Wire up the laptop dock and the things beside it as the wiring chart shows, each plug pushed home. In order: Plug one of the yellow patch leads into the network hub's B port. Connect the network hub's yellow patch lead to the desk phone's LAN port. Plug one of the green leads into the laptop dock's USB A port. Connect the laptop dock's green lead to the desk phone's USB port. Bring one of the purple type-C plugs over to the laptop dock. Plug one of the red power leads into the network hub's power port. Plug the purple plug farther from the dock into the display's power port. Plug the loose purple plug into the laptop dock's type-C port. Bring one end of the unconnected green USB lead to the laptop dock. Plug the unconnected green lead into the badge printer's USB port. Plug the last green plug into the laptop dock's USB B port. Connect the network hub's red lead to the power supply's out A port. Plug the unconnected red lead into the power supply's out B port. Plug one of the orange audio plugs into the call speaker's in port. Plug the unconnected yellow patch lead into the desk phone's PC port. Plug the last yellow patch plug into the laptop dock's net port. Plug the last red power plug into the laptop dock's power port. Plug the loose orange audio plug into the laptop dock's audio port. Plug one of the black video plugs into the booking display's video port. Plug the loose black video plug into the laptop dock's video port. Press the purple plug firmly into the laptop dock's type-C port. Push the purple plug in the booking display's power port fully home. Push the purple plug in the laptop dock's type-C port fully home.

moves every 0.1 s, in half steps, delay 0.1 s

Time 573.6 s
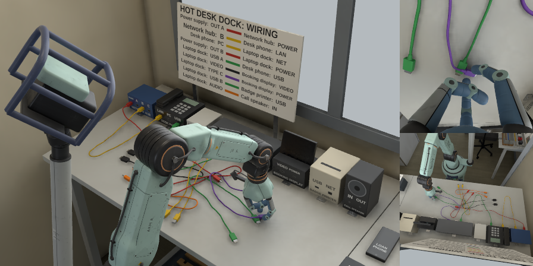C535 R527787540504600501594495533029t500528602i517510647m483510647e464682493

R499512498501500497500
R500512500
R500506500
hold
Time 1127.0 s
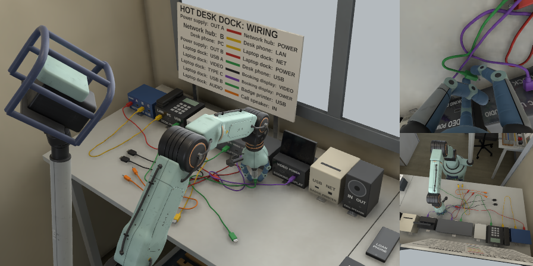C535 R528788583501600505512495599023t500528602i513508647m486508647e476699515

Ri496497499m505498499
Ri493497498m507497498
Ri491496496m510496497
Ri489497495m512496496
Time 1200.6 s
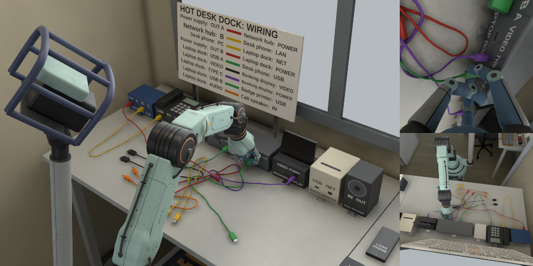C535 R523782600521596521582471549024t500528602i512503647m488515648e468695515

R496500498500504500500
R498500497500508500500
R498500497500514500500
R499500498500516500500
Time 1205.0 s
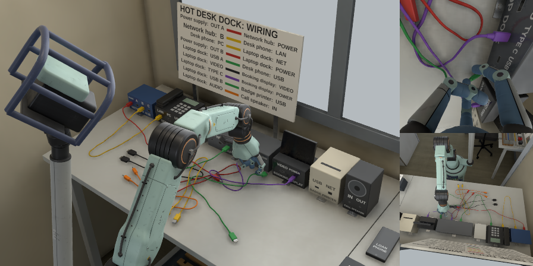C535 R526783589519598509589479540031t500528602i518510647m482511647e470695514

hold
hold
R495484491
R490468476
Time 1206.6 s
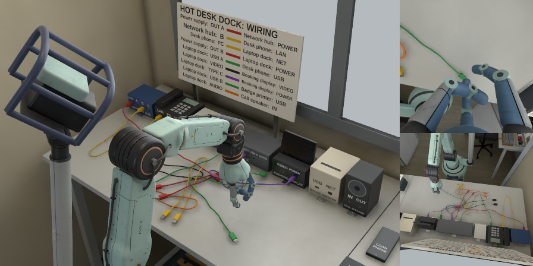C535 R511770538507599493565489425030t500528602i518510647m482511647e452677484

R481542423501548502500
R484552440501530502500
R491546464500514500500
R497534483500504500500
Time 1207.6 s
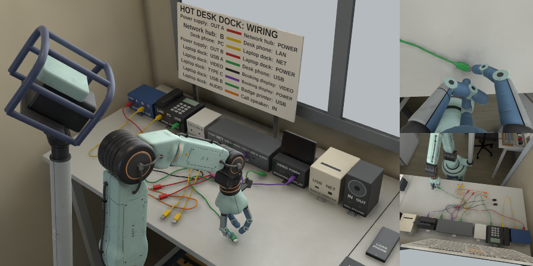C535 R506782521504600492537492407031t500528602i518510647m482511647e447675479

R497504506
R497506506498498501500
R497506506
R495506507
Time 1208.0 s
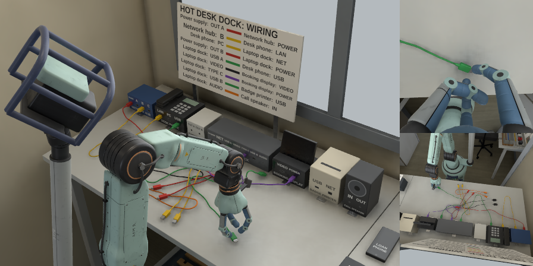C535 R506783522503600492538491408031t500528602i518510647m482511647e447675480

R495506507
R495506507500498500500
R497506506
R497506506
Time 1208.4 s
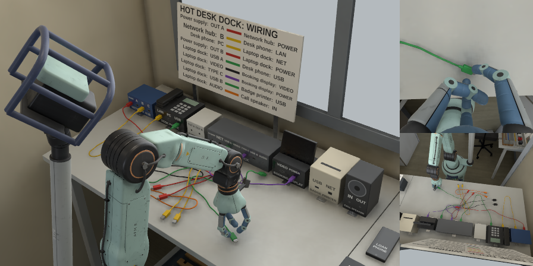C535 R505785524503600492539491408031t500528602i518510647m482511647e448676480

R495506507500498500500
R495506507
R497506506
R498508504
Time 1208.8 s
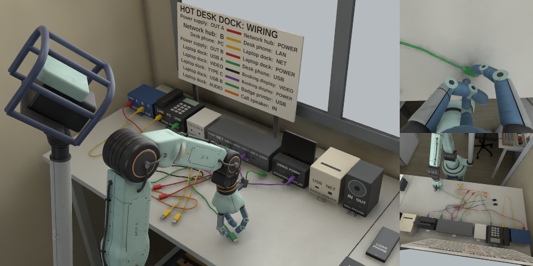C535 R504786525503600491540491409031t500528602i518510647m482511647e449676481

R498510501
R500510500
R500510500
R500510500
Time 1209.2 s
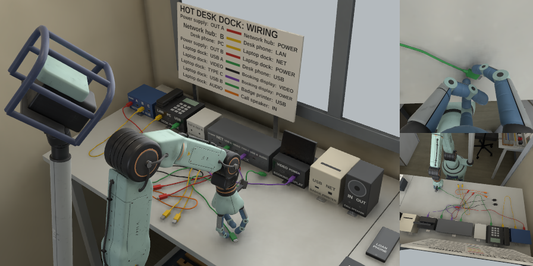C535 R504788526503600491540491409031t500528602i518510647m482511647e450676482

R500510500
R500512500
R500500500i501500500
hold
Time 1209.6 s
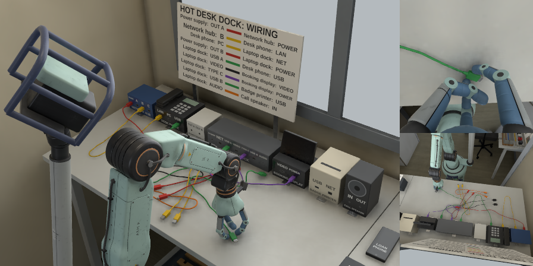C535 R504789526504600491539491409031t500528602i518510646m482511646e451676483

hold
hold
hold
Rm500499500
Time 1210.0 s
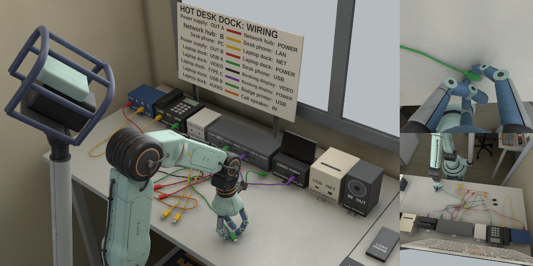C535 R504789526503600491540491409031t500528602i518510647m482511647e451676482

hold
R500498500
hold
R500498500
Rm500501500
hold
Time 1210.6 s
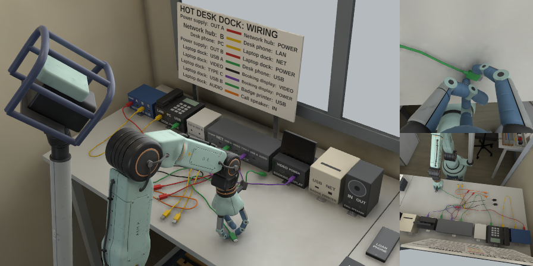C535 R504789526503600491540491409031t500528602i518510647m482510647e450676482

hold
Ri492496500m508495500
Rm508495500
Ri493496500
Ri491496498m508496498
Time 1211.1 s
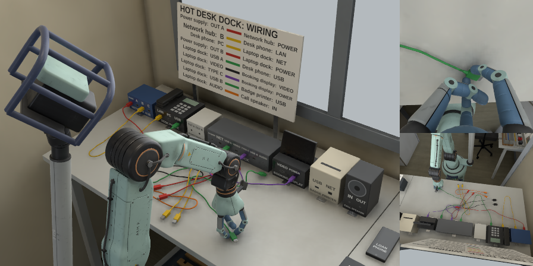C535 R504789526503600492540491409025t500528602i515508648m485508648e450676482

Ri487494496m512495496
Ri484493494m515495494
Ri481494492m519495492
Ri478495489m522496490
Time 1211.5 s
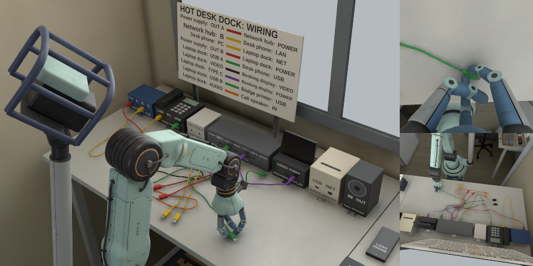C535 R504788526503600491540491409022t500528602i514505649m486505648e450676482

Ri477497488m524498488
hold
hold
hold
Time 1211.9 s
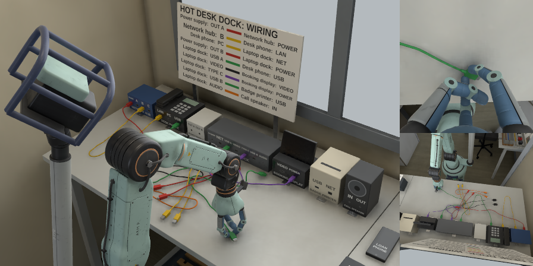C535 R504788526503600491539491409022t500528602i513504648m486505648e450676482

R511488491500496500500
R520476483500494500500
R527472482502492499500
R531474486500488500500
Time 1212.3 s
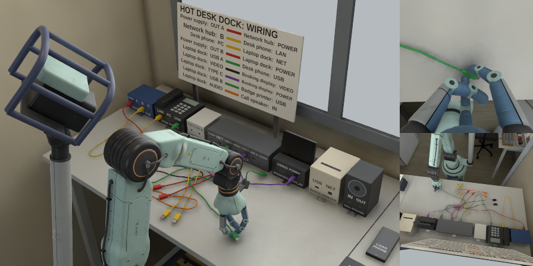C535 R506786524504600492542491410022t500528602i513504648m487505648e449676481

R534480492500484500500
R536488495500480500500
R539492500500474500500
R544496504499470498500
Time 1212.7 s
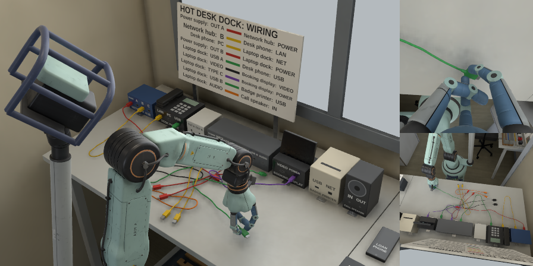C535 R513781522504600493552492415022t500528602i513504648m487505648e450676482

R548498507499470498500
R551500508500468500500
R557500506500468500500
R561498506499470498500
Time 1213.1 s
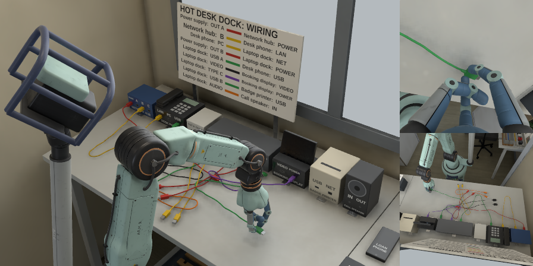C535 R524781523506600494571492430022t500528602i513504648m487505648e456678486

R564498507499472498500
R569500506500470500500
R575500510500470500500
R580500514501472497500
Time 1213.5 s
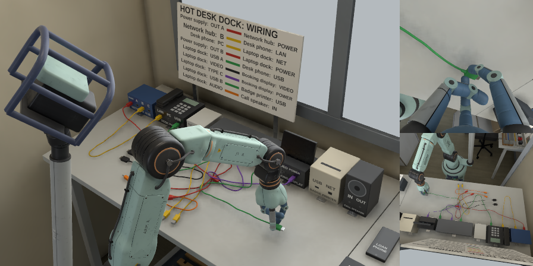C535 R538780525507600495585492448022t500528602i513504648m487505648e465682490

R582500517501472497500
R583498519499472498500
R576496518500472500500
R570494517502470499500
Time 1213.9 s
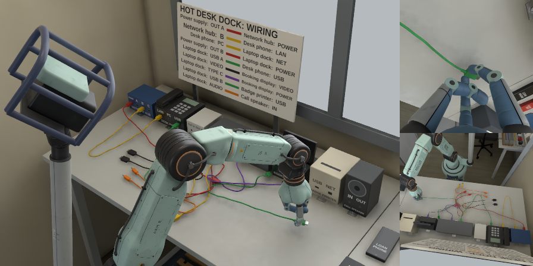C535 R556780528508600497594492467022t500528602i513504648m487505648e477689495

R564492514501468497500
R555488512499468498500
R542486513499466498500
R532486511502466499500
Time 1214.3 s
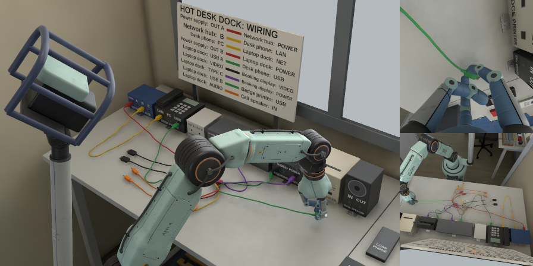C535 R570778531508600499599492491022t500528602i514504648m487504648e488697498

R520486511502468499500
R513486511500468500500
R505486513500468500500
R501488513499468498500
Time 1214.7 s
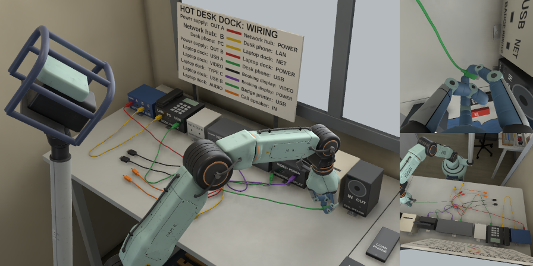C535 R575775534508600502598492517022t500528602i514504648m487504648e492700499

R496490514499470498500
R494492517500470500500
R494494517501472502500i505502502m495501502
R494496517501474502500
